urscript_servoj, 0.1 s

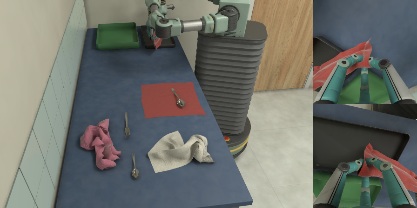R joints 86 30 -75 100 -138 129 114, 500 -131 118, 1 0 -100, 1 100 0, 1, tips 0 -8 147, 10 3 147, -5 5 148. L joints 86 28 -76 99 -138 128 114, 502 113 118, 0 0 -100, 1 100 0, 3, tips 0 5 146, 8 -7 147, -10 -7 147. Torso joints 337. Base. Camera 108 1777 874, 17 -78 -61, -98 -22 0
servoj([1.4969, 0.5274, -1.3132, 1.7517, -2.4105, 2.2462, 1.9846]) # right
rq_move(253) # right
set_thumb([0.000, -0.008, 0.147]) # right
set_index([0.010, 0.003, 0.147]) # right
set_middle([-0.005, 0.005, 0.148]) # right
servoj([1.5054, 0.4802, -1.3245, 1.7260, -2.4054, 2.2399, 1.9969]) # left
rq_move(250) # left
set_thumb([0.000, 0.005, 0.146]) # left
set_index([0.008, -0.007, 0.147]) # left
set_middle([-0.010, -0.007, 0.147]) # left
set_torso([0.337])
set_base([0.000, 0.000, 0.0000])

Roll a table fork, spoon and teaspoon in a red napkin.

servoj([1.5030, 0.5354, -1.3222, 1.7206, -2.4028, 2.2326, 1.9379]) # right
rq_move(157) # right
set_thumb([0.000, 0.027, 0.120]) # right
set_index([-0.032, -0.018, 0.104]) # right
set_middle([0.037, -0.021, 0.100]) # right
servoj([1.5054, 0.4588, -1.3252, 1.7026, -2.4111, 2.2411, 2.0112]) # left
rq_move(164) # left
set_thumb([0.000, -0.029, 0.119]) # left
set_index([-0.032, 0.019, 0.104]) # left
set_middle([0.030, 0.017, 0.106]) # left
set_base([0.000, 0.000, -0.0004])
